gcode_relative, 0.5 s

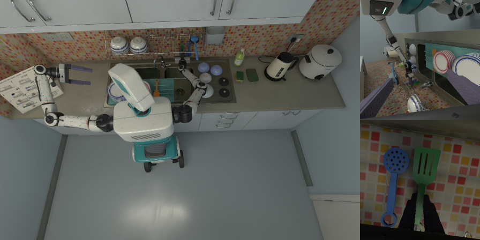R 815 -320 157, 99 -9 -6, 9 100 0, 15. L 402 362 398, 8 -86 -50, -5 50 -86, 128. Base. Camera -392 -174 1350, 39 -3 -92, -12 -99 -2

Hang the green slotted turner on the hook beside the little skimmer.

T1 G91 G1 X5.5 Y-0.3 Z-12.8 A-0.1 B-2.4 C0.1 S36.4
